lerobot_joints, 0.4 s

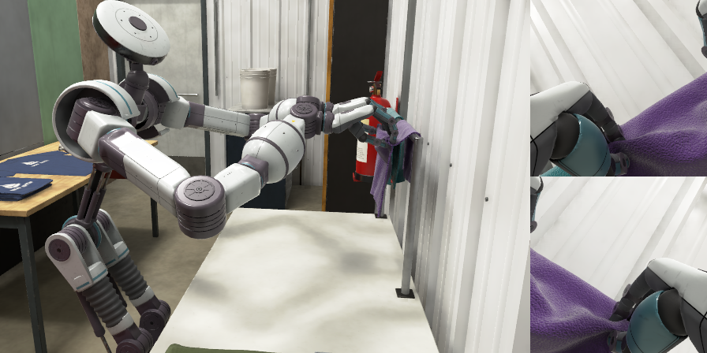R joints 87 34 -58 107 -2 -67 65, 894 -73 1247, 77 1 -64, 64 1 77, 4, tips 22 47 151, 30 70 154, 6 71 154. L joints 91 41 -62 109 1 -66 69, 890 123 1248, 76 1 -65, -65 -1 -76, 2, tips 22 -49 151, 29 -72 154, 6 -71 153. Torso joints 490. Base. Camera 739 -1475 1502, -14 96 -26, 99 15 0
{"right_j1.pos": 87.5, "right_j2.pos": 34.4, "right_j3.pos": -58.2, "right_j4.pos": 107.2, "right_j5.pos": -1.6, "right_j6.pos": -66.6, "right_j7.pos": 64.8, "right_grip.pos": 3, "right_thumb_x.pos": 22.1, "right_thumb_y.pos": 46.6, "right_thumb_z.pos": 151.3, "right_index_x.pos": 30.2, "right_index_y.pos": 70.3, "right_index_z.pos": 153.5, "right_middle_x.pos": 6.0, "right_middle_y.pos": 71.3, "right_middle_z.pos": 153.5, "left_j1.pos": 90.8, "left_j2.pos": 40.7, "left_j3.pos": -62.3, "left_j4.pos": 108.8, "left_j5.pos": 0.9, "left_j6.pos": -65.9, "left_j7.pos": 69.1, "left_grip.pos": 2, "left_thumb_x.pos": 22.1, "left_thumb_y.pos": -48.6, "left_thumb_z.pos": 151.4, "left_index_x.pos": 29.3, "left_index_y.pos": -71.7, "left_index_z.pos": 153.7, "left_middle_x.pos": 5.6, "left_middle_y.pos": -71.2, "left_middle_z.pos": 153.4, "t1.pos": 489.9, "forward.pos": 0.0, "left.pos": 0.0, "turn_left.pos": 0.0}

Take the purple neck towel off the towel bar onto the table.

{"right_j1.pos": 85.5, "right_j2.pos": 34.7, "right_j3.pos": -58.3, "right_j4.pos": 107.9, "right_j5.pos": -3.5, "right_j6.pos": -66.2, "right_j7.pos": 65.7, "right_grip.pos": 0, "right_thumb_x.pos": 22.9, "right_thumb_y.pos": 52.4, "right_thumb_z.pos": 149.5, "right_index_x.pos": 29.9, "right_index_y.pos": 65.4, "right_index_z.pos": 151.8, "right_middle_x.pos": 6.0, "right_middle_y.pos": 70.4, "right_middle_z.pos": 153.0, "left_j1.pos": 89.4, "left_j2.pos": 41.2, "left_j3.pos": -63.1, "left_j4.pos": 109.6, "left_j5.pos": -1.1, "left_j6.pos": -65.8, "left_j7.pos": 70.6, "left_grip.pos": 0, "left_thumb_x.pos": 22.1, "left_thumb_y.pos": -54.5, "left_thumb_z.pos": 149.4, "left_index_x.pos": 29.2, "left_index_y.pos": -65.8, "left_index_z.pos": 151.7, "left_middle_x.pos": 5.7, "left_middle_y.pos": -70.1, "left_middle_z.pos": 153.0, "t1.pos": 489.4, "forward.pos": 0.0, "left.pos": 0.0, "turn_left.pos": 0.0}
